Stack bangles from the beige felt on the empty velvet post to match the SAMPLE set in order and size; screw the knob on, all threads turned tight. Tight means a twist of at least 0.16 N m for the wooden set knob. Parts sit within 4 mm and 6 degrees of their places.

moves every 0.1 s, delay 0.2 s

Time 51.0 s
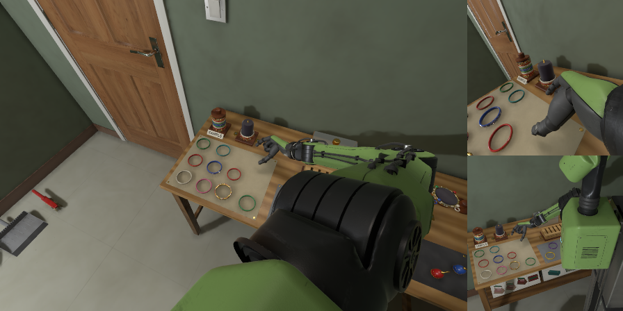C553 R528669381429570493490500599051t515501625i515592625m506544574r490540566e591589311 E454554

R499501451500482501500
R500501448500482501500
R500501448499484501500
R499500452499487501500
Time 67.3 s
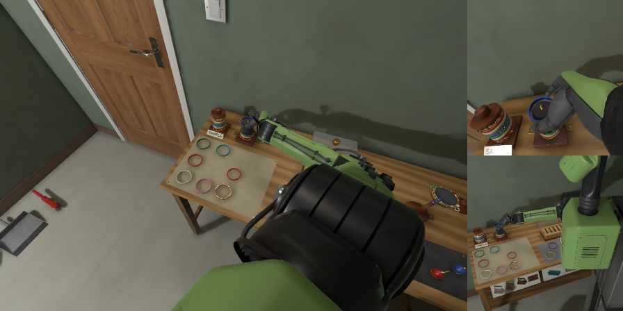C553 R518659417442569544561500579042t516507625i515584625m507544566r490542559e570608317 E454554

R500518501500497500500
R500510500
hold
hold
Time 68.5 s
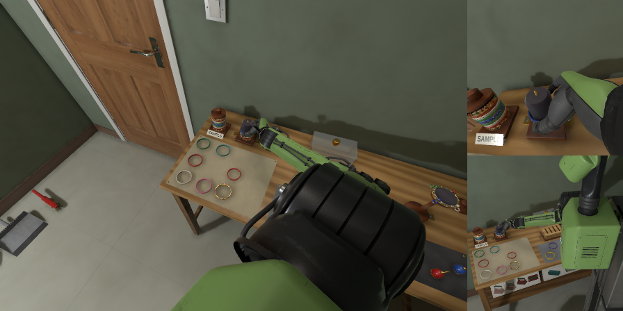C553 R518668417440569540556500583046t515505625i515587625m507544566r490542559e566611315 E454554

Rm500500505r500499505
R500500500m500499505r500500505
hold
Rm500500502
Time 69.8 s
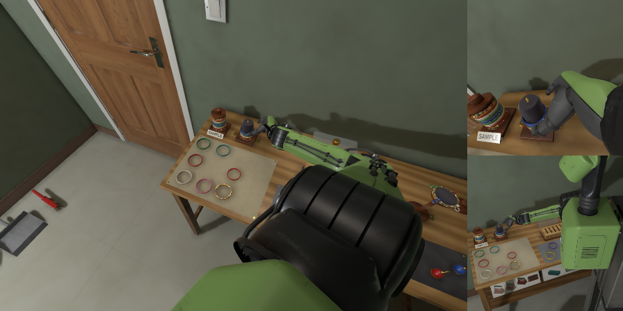C553 R526661412438569537550499586051t515501625i515592626m507544574r490541565e580599316 E454554

R505491491500481500500
R502492489500481500500
R498493486500482500500
R487496479500483500500
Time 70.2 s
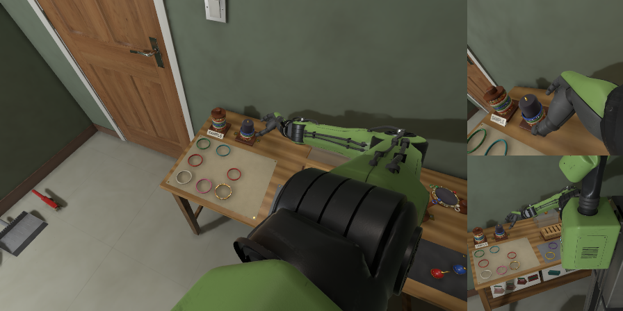C553 R530655408430569520527500596051t515501625i515592626m507544574r490541565e587585319 E454554

R477499474500486500500
R470503477500497501500
R470506485500508501500
R473508493500515501500
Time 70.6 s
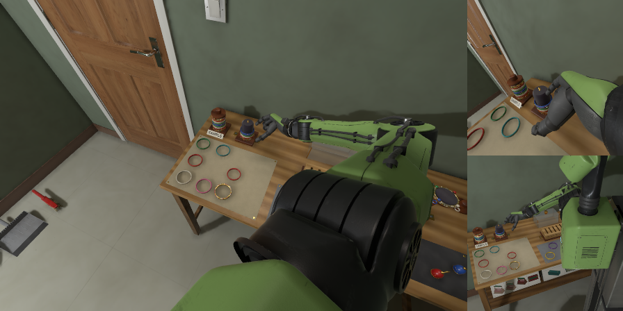C553 R523654397428569501502500600051t515501625i515592626m507544574r490541565e588582320 E454554

R476508498501517501500
R472511502501518502500
R464514505501516502500
R456517507500511502500
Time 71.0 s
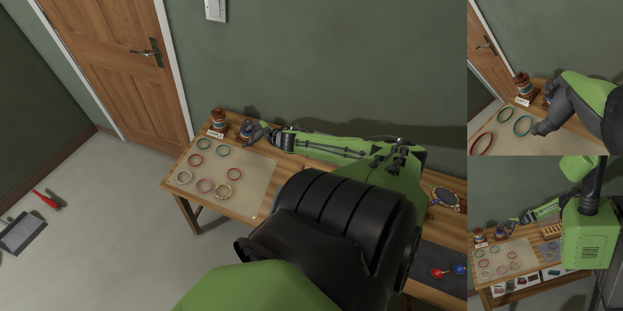C553 R513657395428568515520500598051t515501625i515592626m507544574r490541565e586592315 E454554

R451518509500505502500
R451519509501501502500
R454517509501499502500
R465513507
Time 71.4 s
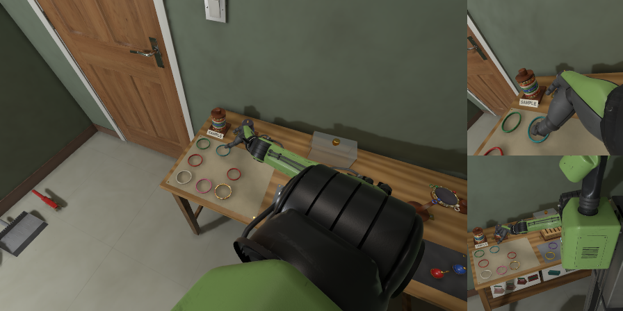C553 R496664398430565528536500593051t515501625i515592626m507544574r490541565e568615308 E454554

R478508505500499501500
R490504502
hold
hold
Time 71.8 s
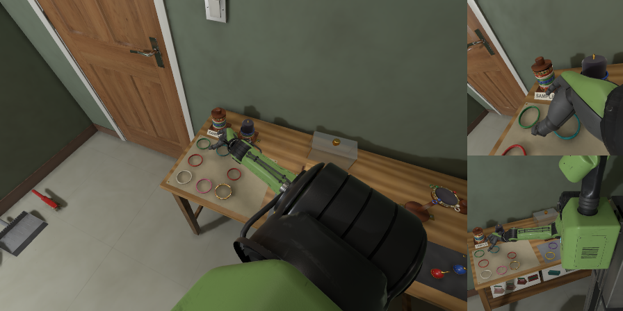C553 R480670401428564527535500594051t515501625i515592626m507544574r490541565e550623308 E454554

hold
hold
hold
hold
R501500500
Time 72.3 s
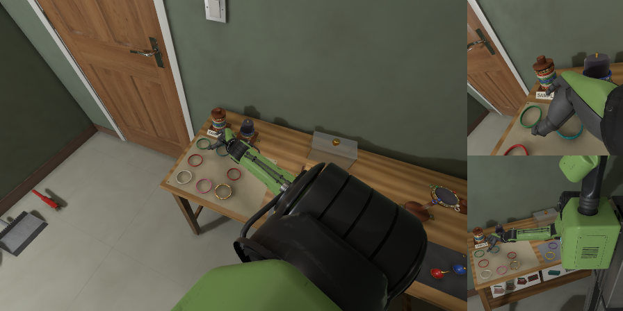C553 R479670402428563527535500594051t515501625i515592626m507544574r490541565e549624308 E454554

hold
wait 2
R494502502500500499500
R486504504499500498500
R477507508499500496500
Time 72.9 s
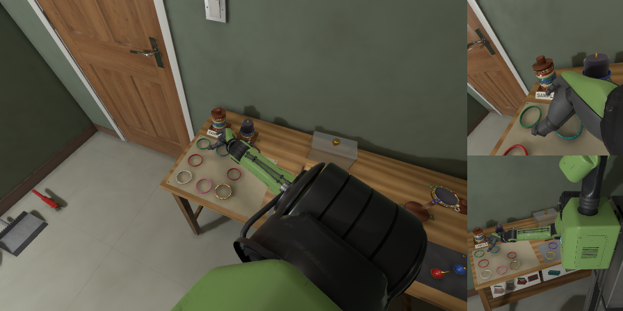C553 R480670402428563527535500594051t515501625i515592626m507544574r490541565e549624308 E454554

R472510510499499496500
R477514508499498497500
R485517505499498497500
R494516502
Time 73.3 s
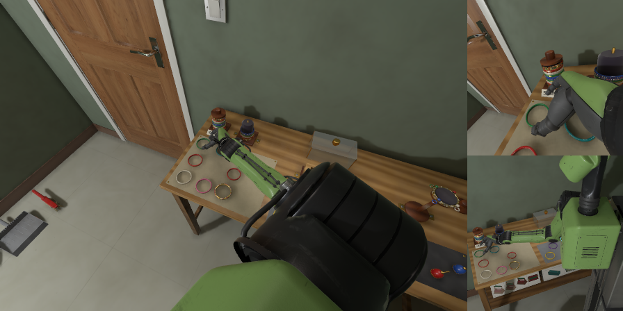C553 R471673405430567525534500594051t515501625i515592626m507544574r490541565e538625310 E454554

R498513501
R500508500
hold
R501501500500500500500
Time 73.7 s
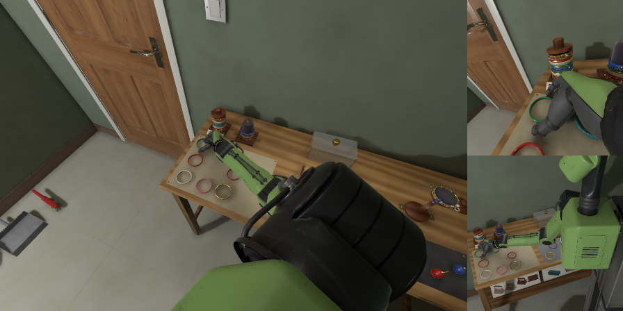C553 R467680406431569523532500595051t515501625i515592626m507544574r490541565e530625312 E454554

Rt499500500
Rt499503500i500496500
Rt499511500i500489500
Ri500488500
Rt499510500i500495500
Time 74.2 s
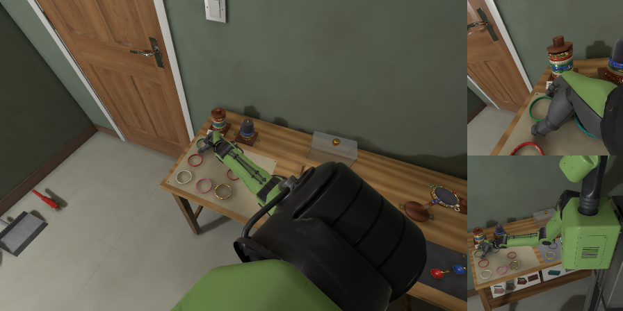C553 R467680406431569523532500595050t516502625i515591625m507544574r490541565e530625312 E454554

Rt499499500
Rt499502500i500496500m500500498r500500499
Rm500500497r500500497
Rt499503500m500500497
Rm500500497r500500497
hold
Rm500500497
R500500500
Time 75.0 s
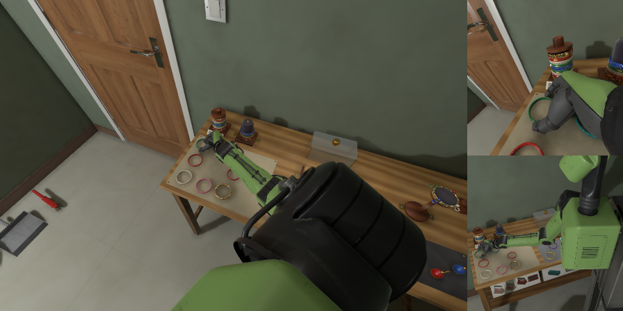C553 R467680406431569523532500595042t517507625i516585626m507544570r490541562e530625312 E454554

R500494500
R503485500500501500500
R514474503500503500500
R526469505500506500500
R537468507500508501500
